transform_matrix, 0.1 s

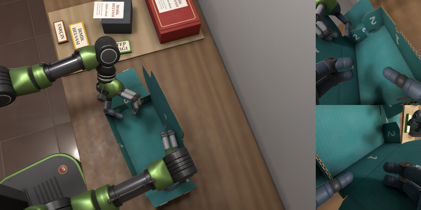R 595 -144 93, 18 70 -69, 15 67 72, 46, tips 0 -32 130, 12 31 131, -12 31 131. L 525 0 97, 15 -84 -53, -74 26 -62, 44, tips 0 31 129, 12 -30 131, -12 -30 131. Base. Camera 433 -381 1208, 16 31 -94, 89 -46 0
right matrix: -0.972 0.151 0.181 0.595 0.235 0.675 0.700 -0.144 -0.016 0.723 -0.691 0.093; gripper: 0.046; thumb: 0.000 -0.032 0.130; index: 0.012 0.031 0.131; middle: -0.012 0.031 0.131
left matrix: -0.660 -0.737 0.148 0.525 -0.480 0.262 -0.837 0.000 0.578 -0.623 -0.527 0.097; gripper: 0.044; thumb: 0.000 0.031 0.129; index: 0.012 -0.030 0.131; middle: -0.012 -0.030 0.131
base: 0.000 0.000 0.000

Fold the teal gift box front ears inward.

right matrix: -0.972 0.159 0.175 0.593 0.237 0.647 0.725 -0.142 0.002 0.746 -0.666 0.081; gripper: 0.057; thumb: 0.000 -0.047 0.133; index: 0.012 0.030 0.131
left matrix: -0.390 -0.902 0.186 0.555 -0.439 0.005 -0.899 0.010 0.809 -0.432 -0.398 0.079; gripper: 0.045; thumb: 0.000 0.031 0.130; index: 0.012 -0.031 0.130; middle: -0.012 -0.031 0.130
